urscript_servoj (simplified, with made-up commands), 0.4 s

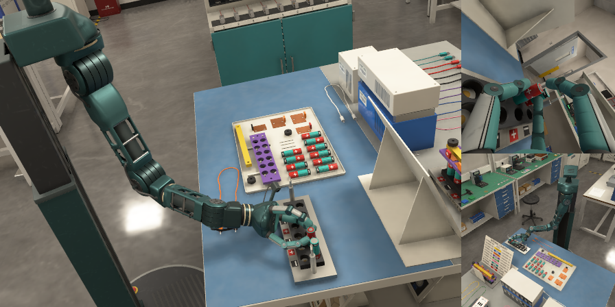R joints 65 11 81 62 -49 -3, 416 -485 81, 56 -83 -1, -72 -49 49, 31, tips 0 -24 152, 21 12 153, -21 12 153. Torso joints 658. Base. Camera 38 -1156 880, 26 78 -57, 89 -42 -18
servoj([1.1269, 0.1955, 1.4106, 1.0892, -0.8526, -0.0474])
rq_move(201)
set_thumb([0.000, -0.024, 0.152])
set_index([0.021, 0.012, 0.153])
set_middle([-0.021, 0.012, 0.153])
set_torso([0.658])
set_base([0.000, 0.000, 0.0000])

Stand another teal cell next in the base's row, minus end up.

servoj([1.1298, 0.1388, 1.6381, 0.9501, -0.9883, 0.0090])
set_thumb([0.000, -0.023, 0.152])
set_base([0.000, 0.000, -0.0001])
